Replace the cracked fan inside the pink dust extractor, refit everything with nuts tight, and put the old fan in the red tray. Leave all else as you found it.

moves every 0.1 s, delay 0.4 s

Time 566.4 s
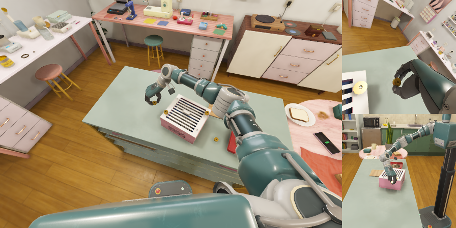C558 R480647369500600500404500472020t515527624i524562625m506562625r490542560l478541554e553584318 E495558

R534493509500492499500
R525498507500494499500
R515502504500496499500
R508504501500497499500
R502504499
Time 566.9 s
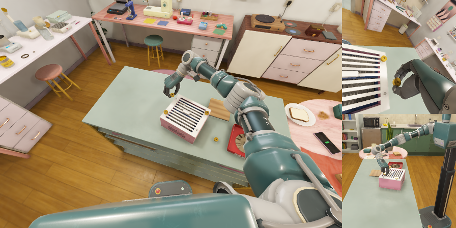C558 R505640377499600500409500458020t515527624i524562625m506562625r490542560l478541554e560579318 E495558

R500504499
hold
R499500498
hold
hold
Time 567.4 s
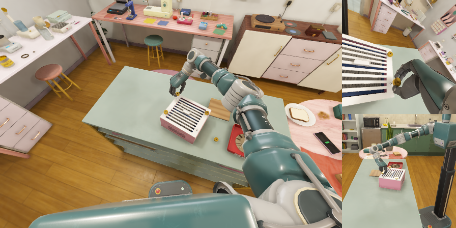C558 R510642379500600500412500453020t515527624i524562625m506562625r490542560l478541554e558579319 E495558

hold
hold
hold
R498499498
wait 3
R499503497
R499508496e496500502
